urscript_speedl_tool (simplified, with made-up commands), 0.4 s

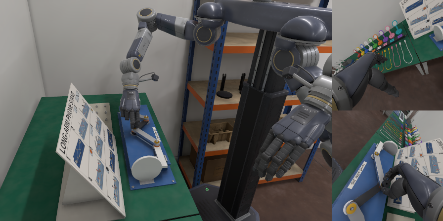R -98 514 844, 0 100 0, 13 0 -99, 20, tips 15 28 124, 24 62 125, 6 63 125, -10 43 56, -22 41 51. L 270 334 421, 0 100 0, 87 0 50, 96, tips 15 12 123, 21 -106 124, 4 -106 125, -13 -107 122, -28 -104 102. Base. Camera 613, 3 47 88, 100 -6 0

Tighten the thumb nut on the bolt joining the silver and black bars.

right: speedl(in_tool([-0.001, 0.001, 0.001, 0.01, 0.01, -0.01]), a=5)
right: rq_move(197)
right: set_thumb([-0.008, -0.050, 0.013])
right: set_index([0.005, 0.026, 0.006])
right: set_middle([0.002, 0.026, 0.008])
right: set_ring([0.000, 0.000, 0.000])
right: set_little([0.000, 0.000, 0.000])
left: speedl(in_tool([-0.002, -0.001, 0.001, 0.00, 0.00, 0.00]), a=5)
left: rq_move(0)
left: set_thumb([0.000, 0.000, 0.000])
left: set_index([0.000, 0.000, 0.000])
left: set_middle([0.000, 0.000, 0.000])
left: set_ring([0.000, 0.000, 0.000])
left: set_little([0.000, 0.000, 0.000])
set_base([0.000, 0.000, 0.000])
